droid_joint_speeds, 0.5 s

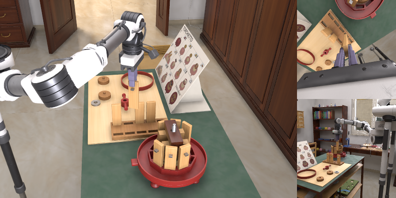R joints 48 109 -77 108 112 -96 -97, 684 72 274, 0 0 -100, -35 -94 0, 11. Torso joints 642. Base. Camera 679 -900 858, 5 83 -56, 100 -5 2

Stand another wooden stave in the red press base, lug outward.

[0.37, -0.01, -0.22, -0.12, -0.08, 0.16, 0.84, 1.00, -0.002, 0.000, 0.000, 0.000]
